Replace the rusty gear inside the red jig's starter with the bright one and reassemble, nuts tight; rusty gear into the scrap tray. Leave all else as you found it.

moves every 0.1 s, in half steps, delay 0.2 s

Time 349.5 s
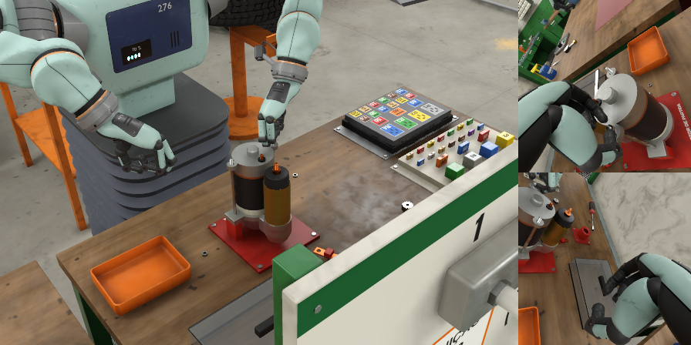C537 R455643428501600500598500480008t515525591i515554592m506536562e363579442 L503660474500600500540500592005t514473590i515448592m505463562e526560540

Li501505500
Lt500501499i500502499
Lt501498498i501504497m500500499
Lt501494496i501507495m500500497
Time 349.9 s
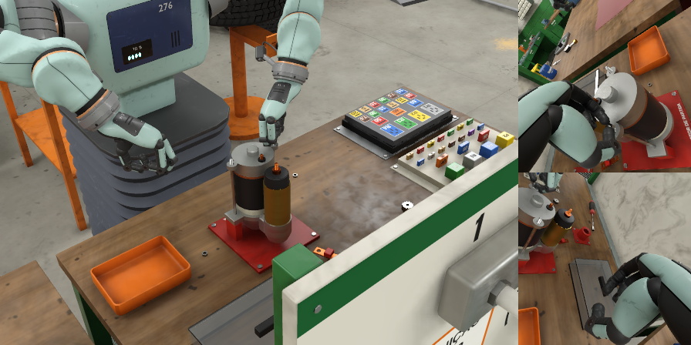C537 R456643428500600500598500480008t515525591i515554592m506536562e363579442 L503660474500600500540500592000t514470591i516452593m505463562e526560540

Lt501493496
L499498504498506500500t501492496i501508496m500500497
L499498504498528500500m500500497
L500496502500552500500e465494469
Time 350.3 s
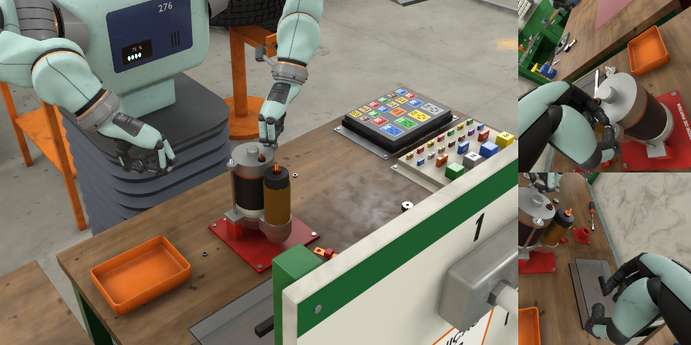C537 R456643428500600500598500480008t515525591i515554592m506536562e363579442 L503660474500600500542500591000t514470590i515452592m505463559e526560540

L497496504500564500500m500500497
L497496504500568500500e502518478
L499496504500568500500e523532484
L499498506500566500500m500500498e531540486
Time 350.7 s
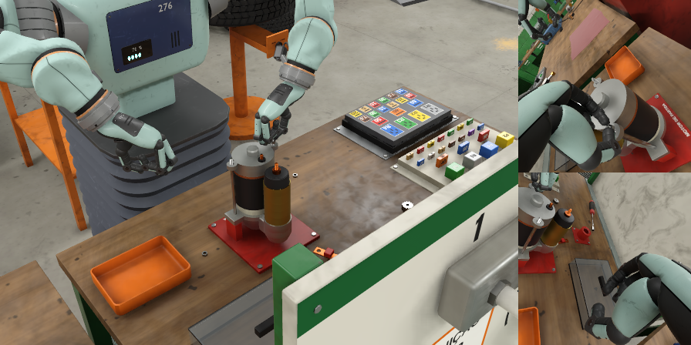C537 R456643428500600500598500480008t515525591i515554592m506536562e363579442 L503660474500600500577500564000t514471591i515453592m506463556e522561535

L499498506500566500500e532544484
L499498504500560500500e531546486
L499498504500536500500m500499498
L501498504498512500500
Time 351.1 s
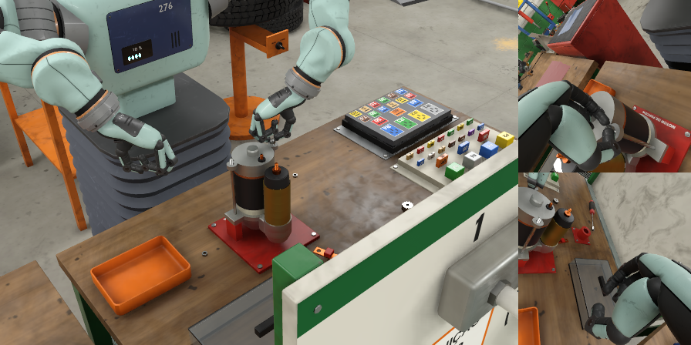C537 R456643428500600500598500480008t515525591i515554592m506536562e362579442 L502660474500600501598500521000t514471591i515453592m506463554e529570532

hold
hold
L501498504500456498500e525500529
L501498504500412500500
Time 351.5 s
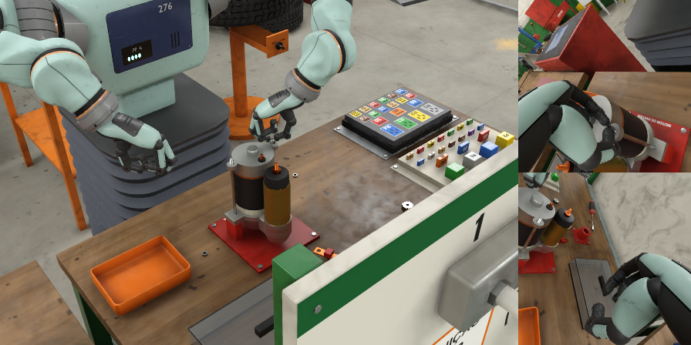C537 R455643428501600500598500480008t515525591i515554592m506536562e362579442 L502660474500600500599500515001t514471591i515452592m506462552e529571532

L501496504498394502500t502493497i501507496
L502496502498392500500
L502496502500392500500
L502496502500392502500i501507496
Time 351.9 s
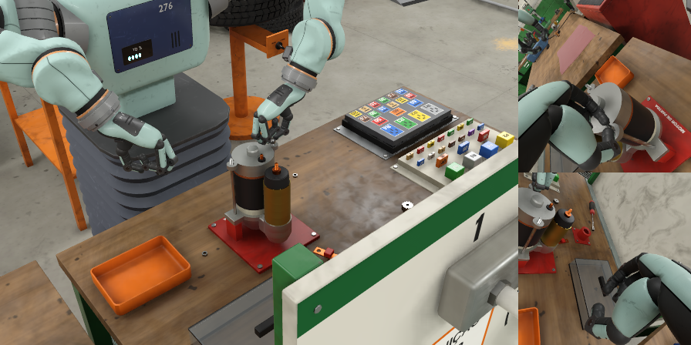C537 R456643428500600500598500480008t515525591i515554592m506536562e362579442 L503660474500600500565500576001t514470590i515452592m506462552e530564540

L501498504500394500500
L501498504500392500500
L501498504498392500500e436482461
L503496505498392498500e455500461
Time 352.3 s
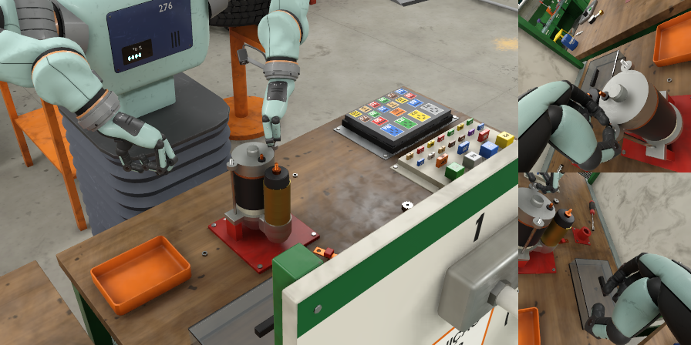C537 R456643428500600500598500480008t515525591i515554592m506536562e363579442 L503660474499600500490500600001t514471591i515452592m506462552e519557538

L503498505500394498500e463512456
L503498507502394500500e438506452
L501498506502392500500
L501498506500396498500t501492496
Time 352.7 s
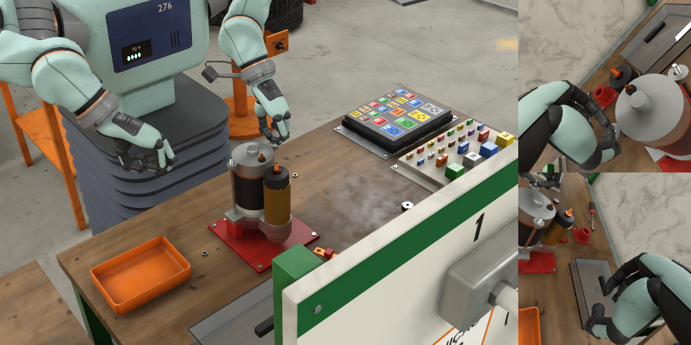C537 R456643428500600500598500480008t515525591i515554592m506536562e363578442 L503660474499600500422500563000t515471591i516455591m506462552e508557529

L501498504500434498500i501505498
L501498504
L503498505500494500500
hold
